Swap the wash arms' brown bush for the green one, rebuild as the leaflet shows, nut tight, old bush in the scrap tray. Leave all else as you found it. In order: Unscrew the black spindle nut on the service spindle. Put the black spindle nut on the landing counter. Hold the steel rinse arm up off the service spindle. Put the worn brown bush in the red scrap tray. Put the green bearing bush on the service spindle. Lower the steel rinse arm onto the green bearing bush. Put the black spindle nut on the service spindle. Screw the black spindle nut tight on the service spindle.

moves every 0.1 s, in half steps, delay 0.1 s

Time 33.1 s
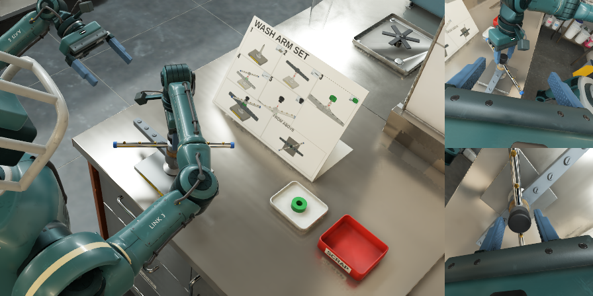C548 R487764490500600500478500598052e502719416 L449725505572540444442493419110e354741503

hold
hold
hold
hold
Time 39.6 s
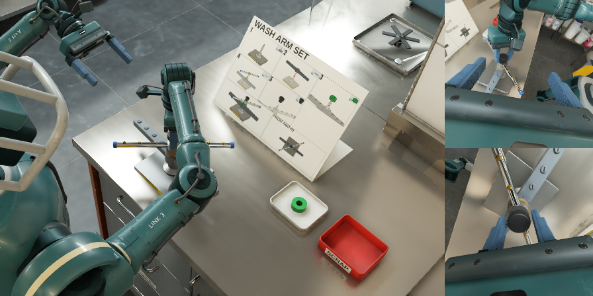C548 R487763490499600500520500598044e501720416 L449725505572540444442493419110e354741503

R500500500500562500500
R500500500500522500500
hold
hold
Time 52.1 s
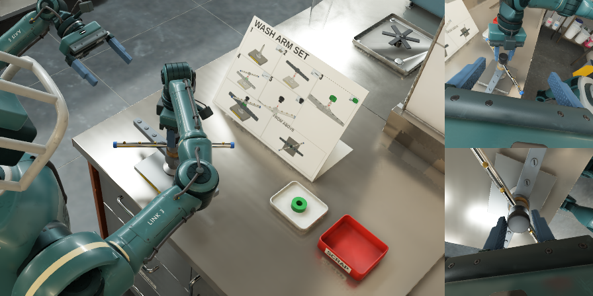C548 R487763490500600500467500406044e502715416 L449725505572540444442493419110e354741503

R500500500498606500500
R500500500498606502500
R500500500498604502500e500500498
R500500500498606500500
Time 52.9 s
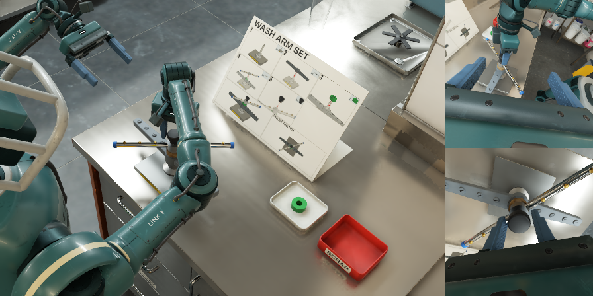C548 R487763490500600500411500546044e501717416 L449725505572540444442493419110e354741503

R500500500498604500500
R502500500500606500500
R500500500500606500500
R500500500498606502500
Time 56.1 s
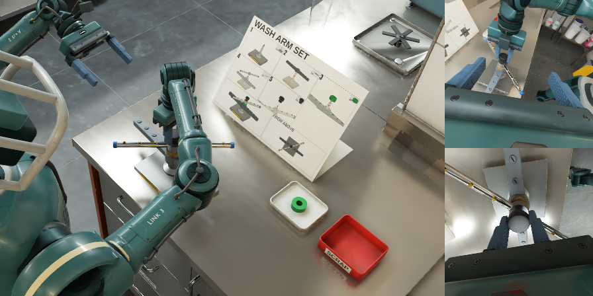C548 R487763490500600500453500412034e502715416 L449725505572540444442493419110e354741503

R502500498502394498500
R502500498502394498500
R502500498504394499500e507490497
R502500500504394501500
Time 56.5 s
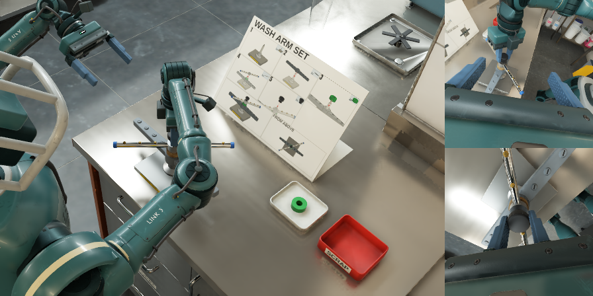C548 R487763490500600499531499405034e502714416 L449725505572540444442493419110e354741503

R502500500504394501500
R502500500506394501500
R502500500506394501500
R500500500506394503500
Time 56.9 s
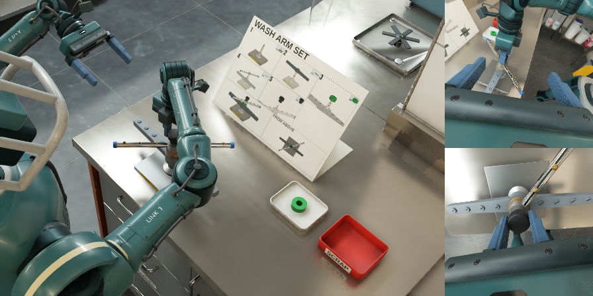C548 R487763490501600499590499457034e502713416 L449725505572540444442493419110e354741503

R500500500504402503500e507492495
R500500500502438502500
hold
hold
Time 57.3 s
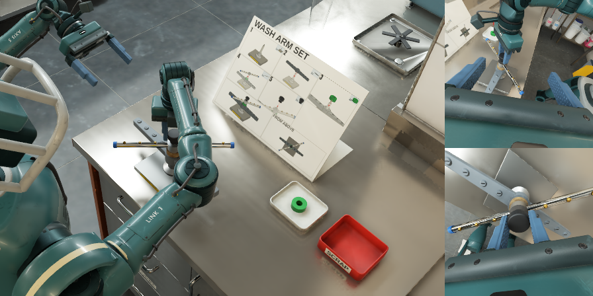C548 R487763490501600500600499503034e502712416 L449725505572540444442493419110e355742503

hold
R500500500502500502510
hold
hold
hold
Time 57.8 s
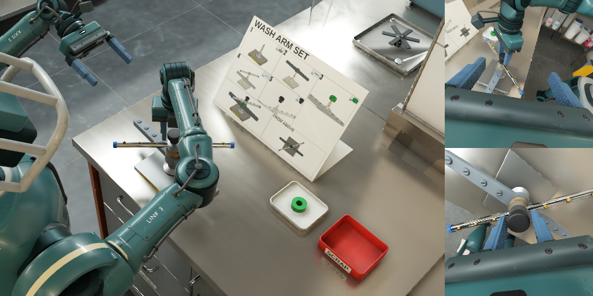C548 R487763490501600500600499503044e503712416 L449725505572540444442493419110e355742503

R500500500500524502500
R500500500498566502500
R500502500498596502500
R500502500498604500500
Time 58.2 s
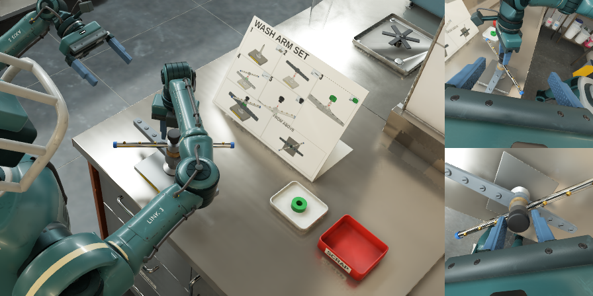C548 R487763490500600500595500470044e502713416 L449725505572540444442493419110e355742503

R500500500498606500500
R500498500498606500500
R500500500498606502500e500498500
R500500500498606502500
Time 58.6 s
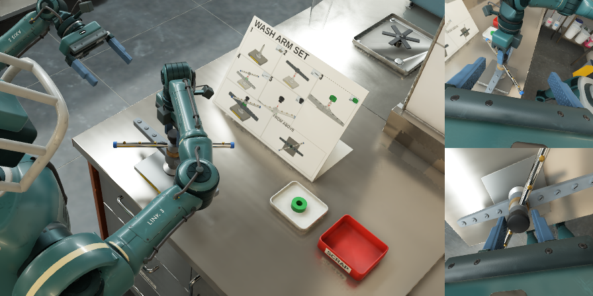C548 R487763490500600500554500416044e502714416 L449725505572540444442493419110e354742503

R500500500498606500500
R500502500498606500500
R500500500498606500500
R500500500498606502500e500496502
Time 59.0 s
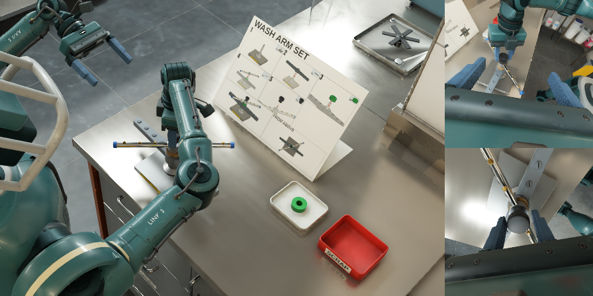C548 R487763490500600500467500406044e502715416 L449725505572540444442493419110e354741503

R500500500498606502500
R500498500498606500500
R498500500498604500500
R500500500498604502500
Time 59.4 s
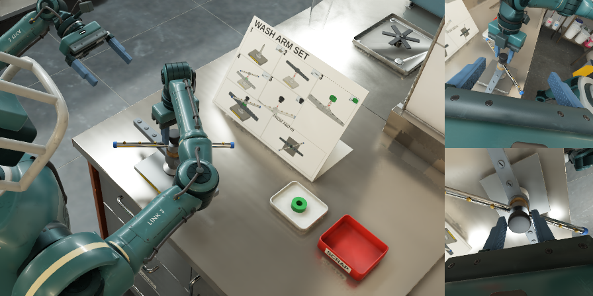C548 R487763490500600500409500458044e502715416 L449725505572540444442493419110e354741503

R500500500498606502500
R500500500498606500500e500498498
R500500500498606500500
R502500500498606500500
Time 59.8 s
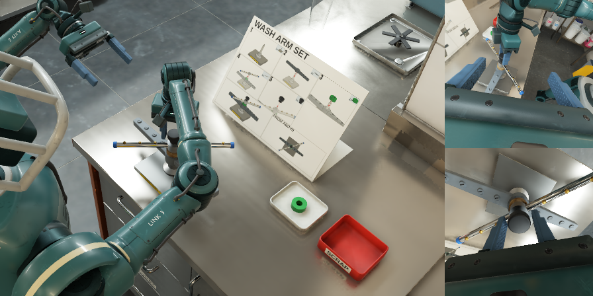C548 R487763490500600500404500527044e502716416 L449725505572540444442493419110e354741503

R500502500498606502500
R500500500500606502500
R500500500500606500500
R500500500498606500500e500500498
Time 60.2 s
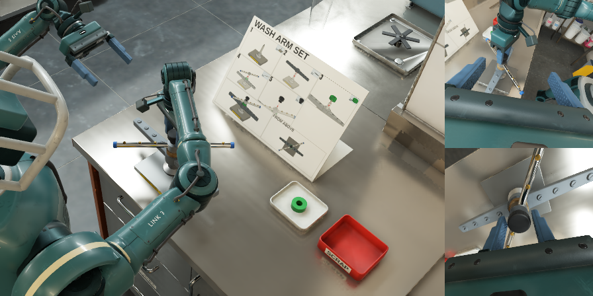C548 R487763490500600500461500592044e502718416 L449725505572540444442493419110e354741503

R500500500498606500500
R500500500498606500500
R500500500500582502500
R500500500500540502500
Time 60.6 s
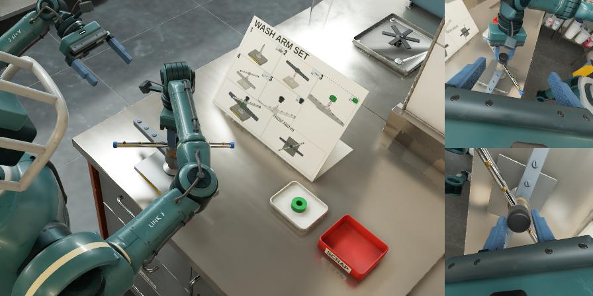C548 R487763490500600500530500595044e501719416 L449725505572540444442493419110e354741503

hold
hold
R500500500500498500478
hold
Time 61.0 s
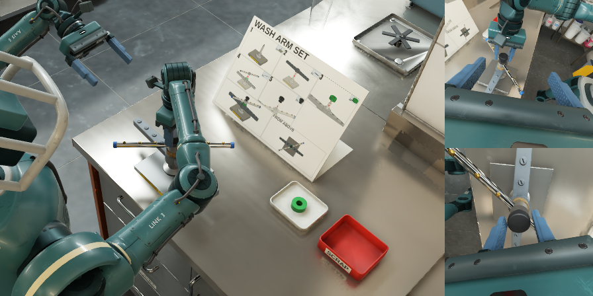C548 R487763490500600500546500589044e501719416 L449725505572540444442493419110e354741503

hold
hold
R500500500500492498500
R500500500500456498500
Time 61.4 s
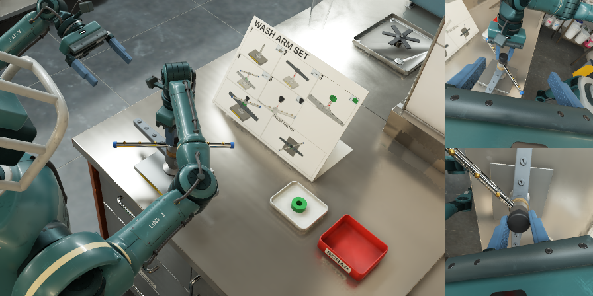C548 R487763490500600500545500589034e501719416 L449725505572540444442493419110e354741503

R500500500502416500500
R500500500502398500500e505488497
R500498500502394498500
R500498500504394499500
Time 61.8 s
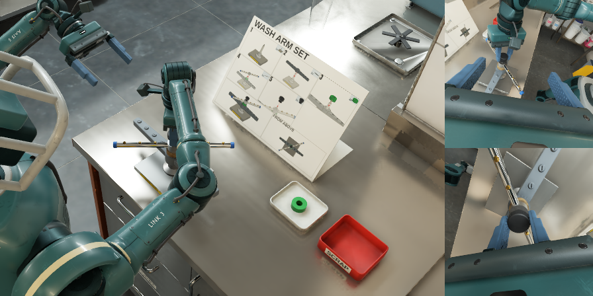C548 R487763490500600499485501599034e501717416 L449725505572540444442493419110e354741503

R500498500504394501500
R500498500504394501500
R500498500504394501500
R500498500504394503500e507492495
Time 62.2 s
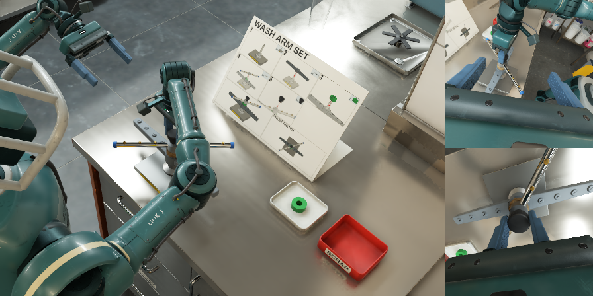C548 R487763490501600499425501566034e501717416 L449725505572540444442493419110e354741503

R500498498504394503500
R500498498504394503500
R500498498502394502500
R500498498500394502500
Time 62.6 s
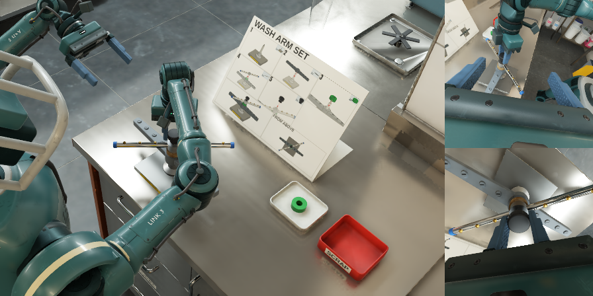C548 R487763490501600500402501482034e502716416 L449725505572540444442493419110e354741503

R500496498500394502500e500492500
R500496498502394500500
R500496498502394500500
R500496498500394500500e500490498
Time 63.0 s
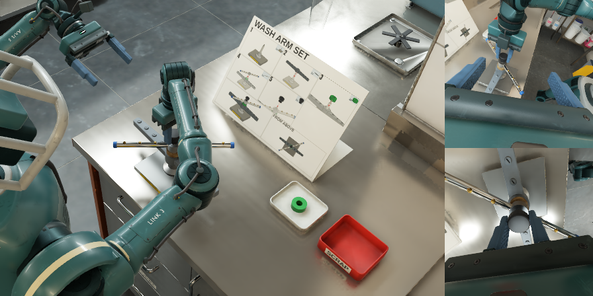C548 R487763490500600500445500416034e502715416 L449725505572540444442493419110e354741503

R500496498502394498500
R500496500502394498500
R500496500502394498500
R500496500504394501500
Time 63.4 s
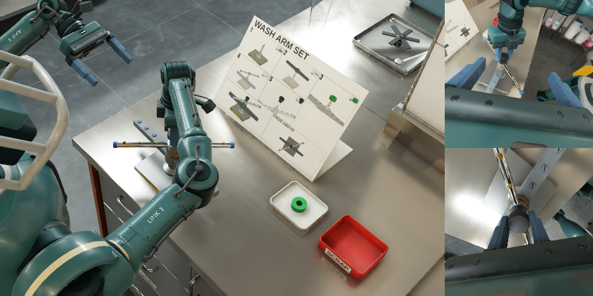C548 R487763490500600499512499401034e502714416 L449725505572540444442493419110e354741503

R500496500504394501500e507490493
R500494500504394501500
R500494500504394503500
R500494500504394503500
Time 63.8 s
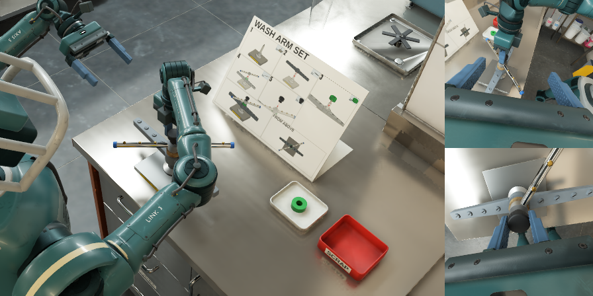C548 R487762490501600499585498448034e502713416 L449725505572540444442493419110e355742503

R500494500506402503500
R500494500504440503500
R500500500500478502500
hold
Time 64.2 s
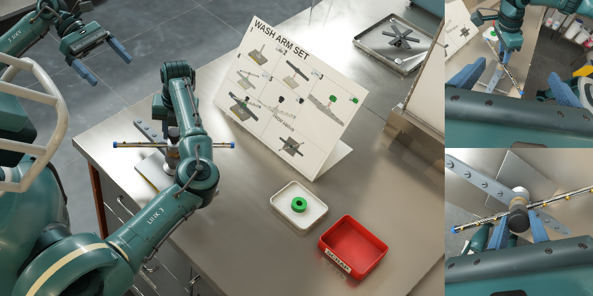C548 R487761490500600500600500501034e502713416 L449724505572540444442493419110e355742503

hold
R500480498
R503460496 L502500498500498500460
R511454486500504500500e517472485 L507506495502494502460
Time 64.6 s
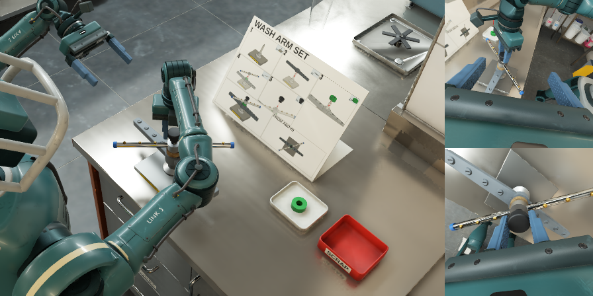C548 R487759490500600500600500503034e502711416 L449725505573540444442493419110e354742503

R522462469500510500500 L514514490503488505460
R540482444500516500500 L521522483503478509465
R554502424498520500500 L528530479502472511500
R562508413498524502500 L533530475504468511500
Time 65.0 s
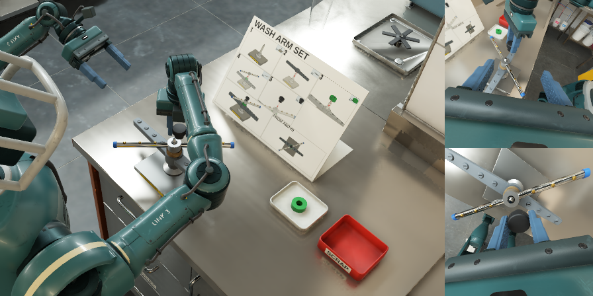C548 R493753481500600501600500494034e514709405 L453728503577545454453492412074e350741502

R562510413498524502500e566508412 L533532475506466511500
R562510413498524500500 L530532477504468511500
R560510413498524500500 L529532477504468511500
R560512413498524502500 L529532475504466513500
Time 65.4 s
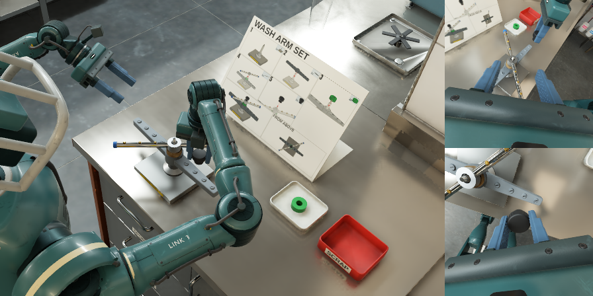C548 R507755463501600500597500476034e526712386 L460736497581553476476492403062e349740502

R562518415498524502500 L531532475504466513500
R559532421500522500500 L530532477504468511500
R551550430500520500500 L530532477504468511500
R538574446498516500500e508528441 L530536477504466511500
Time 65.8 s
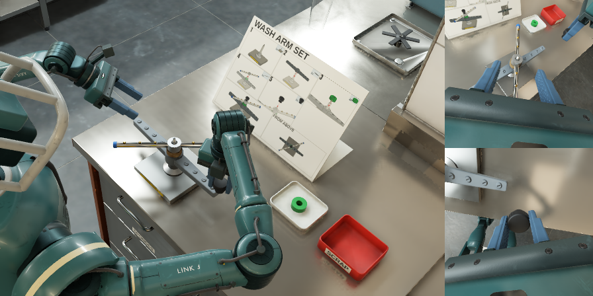C548 R519759447500600500592500461034e531715372 L466742492580560495498494400062e355741503

R525590464498514500500e503530460 L536542480504466511500
R511596482 L543556487504472511500
R503594492500504500500 L548564494503478509500
R500574500 L540554501501486504500
